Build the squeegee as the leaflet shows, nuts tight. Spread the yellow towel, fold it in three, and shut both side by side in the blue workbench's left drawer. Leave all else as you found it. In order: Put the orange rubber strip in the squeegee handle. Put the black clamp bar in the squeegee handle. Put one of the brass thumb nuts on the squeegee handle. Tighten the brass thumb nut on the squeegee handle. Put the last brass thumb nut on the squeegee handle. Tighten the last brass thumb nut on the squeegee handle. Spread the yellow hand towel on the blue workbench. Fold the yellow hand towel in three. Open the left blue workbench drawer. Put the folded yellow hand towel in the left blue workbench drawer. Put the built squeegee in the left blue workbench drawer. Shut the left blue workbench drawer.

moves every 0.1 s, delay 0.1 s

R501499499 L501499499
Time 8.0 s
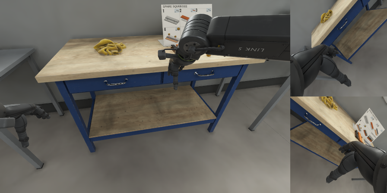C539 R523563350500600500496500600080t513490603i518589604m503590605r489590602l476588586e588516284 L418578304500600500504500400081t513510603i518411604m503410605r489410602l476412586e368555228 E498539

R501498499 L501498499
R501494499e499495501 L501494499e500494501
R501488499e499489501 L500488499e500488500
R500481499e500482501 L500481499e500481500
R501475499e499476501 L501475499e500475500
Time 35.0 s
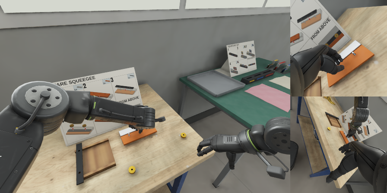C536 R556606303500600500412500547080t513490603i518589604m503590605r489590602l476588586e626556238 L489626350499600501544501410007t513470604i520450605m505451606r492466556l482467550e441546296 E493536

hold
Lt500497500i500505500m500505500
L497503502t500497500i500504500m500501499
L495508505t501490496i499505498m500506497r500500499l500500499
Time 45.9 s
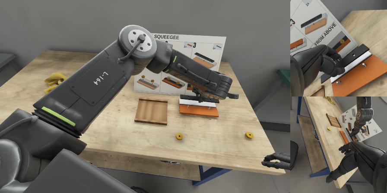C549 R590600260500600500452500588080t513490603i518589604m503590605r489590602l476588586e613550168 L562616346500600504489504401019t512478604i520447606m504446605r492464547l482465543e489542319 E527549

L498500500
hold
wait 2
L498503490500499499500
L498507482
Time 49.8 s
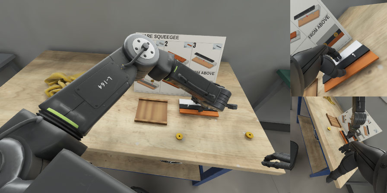C549 R590600260500600500452500588080t513490603i518589604m503590605r489590602l476588586e613550168 L562624340501600503491503400034t512484604i520437605m505438605r492466551l482467547e491546319 E527549

hold
hold
L498485500r500500501l501500501e498489500
L495471499499502500500e492478502
L479464498495510501500
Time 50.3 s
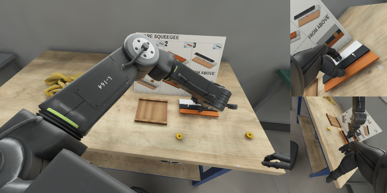C549 R590601260500600500452500588080t513490603i518589604m503590605r489590602l476588586e613550168 L562624340501600503491503400034t512484604i520438605m505438605r492467554l482467549e491545319 E527549

L460466496490519503500r500499501
L441472493488527504500
L429478491489531504500
L424482488491534503500e410480513
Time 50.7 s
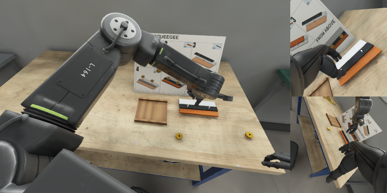C549 R590600261500600500452500588080t513490603i518589604m503590605r489590602l476588586e613550168 L552613339498600495475495403034t512484604i520438605m505438605r492466555l482467550e477535324 E527549

L423484485492535502500e409483504
L423486483493537501500
L424486481495538500500e402503489
L423487480497538499500e400513480
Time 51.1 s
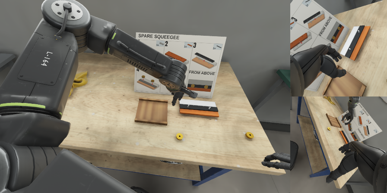C549 R590600260500600500452500588080t513490603i518589604m503590605r489590602l476588586e614550168 L531608335493599489445487418034t512484604i520438605m505438605r492466556l482467550e447529326 E527549

L423487480499537497500e398523469
L422488480501535495500e400533457
L422489480502532494500
L422490480504528493500
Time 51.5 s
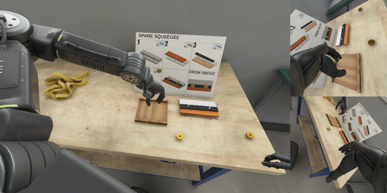C549 R590600260500600500452500588080t513490603i518589604m503590605r489590602l476588586e614550168 L503603328491599491413487452034t512484604i520438605m505438605r492466556l482467550e414535317 E527549

L423491480505524493500
L431493482505519493500
L443495485504513495500
L462498490502508497500
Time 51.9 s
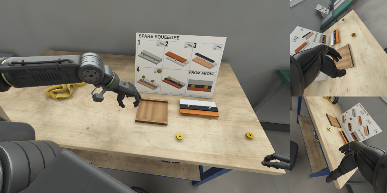C549 R590601261500600500452500588080t513490603i518589604m503590605r489590602l476588586e614550168 L479600323497600498403497478034t512484604i520438605m505438605r492466556l482467550e388551294 E527549

L480499494
hold
hold
hold
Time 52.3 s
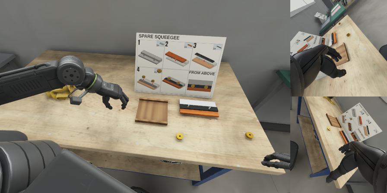C549 R591601261500600500452500588080t513490603i518589604m503590605r489590602l476588586e614550169 L470600320500600500401500485034t512484604i520438605m505438605r492466556l482467550e382557282 E527549

hold
B502499504
B506498516
B513496533
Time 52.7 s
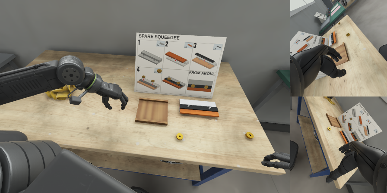C549 R591601261500600500452500588080t513490603i518589604m503590605r489590602l476588586e614550169 L469600320500600500401500485034t512484604i520438605m505438605r492466556l482467550e382557282 E527549

B519494549
B523493560
B525492566
B525492565
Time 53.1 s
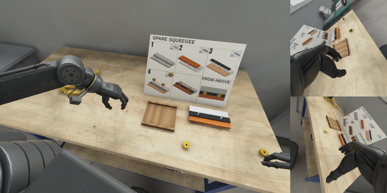C549 R590601261500600500452500588080t513490603i518589604m503590605r489590602l476588586e614550169 L469600320500600500401500485034t512484604i520438605m505438605r492466556l482467550e382557282 E527549

B523493560
B519494549
B513496534
B506498516
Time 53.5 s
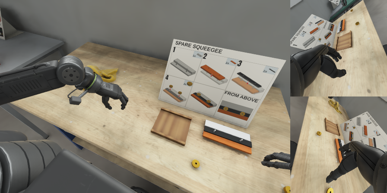C549 R590601261500600500452500588080t513490603i518589604m503590605r489590602l476588586e614550168 L469600320500600500401500485034t512484604i520438605m505438605r492466556l482467550e381557281 E527549

hold
hold
hold
hold
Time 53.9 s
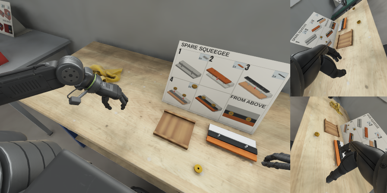C549 R590600260500600500452500588080t513490603i518589604m503590605r489590602l476588586e614550168 L469599320500600500401500485034t512484604i520438605m505438605r492466556l482467550e382557282 E527549

hold
hold
hold
hold
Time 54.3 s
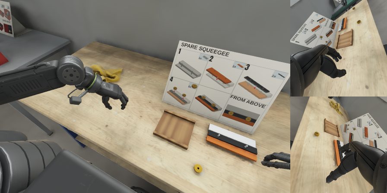C549 R590601261500600500452500588080t513490603i518589604m503590605r489590602l476588586e614550168 L469600320500600500401500485034t512484604i520438605m505438605r492466556l482467550e382557282 E527549

hold
Ri501500500r500487501l500496502
Ri502500500m501500500r500463494l502476506
Rm502500500r502447471l505451493
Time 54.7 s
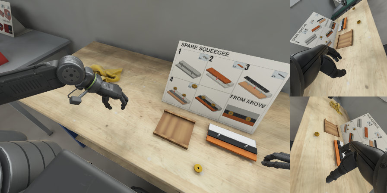C549 R591601261500600500452500588080t513490603i518589604m503590605r489590602l476588586e614550168 L469600320500600500401500485034t512484604i520438605m505438605r492466556l482467550e382557282 E527549

Rr502458455l506449470
Rr502480460l504469460
hold
Rr500500494l500501488
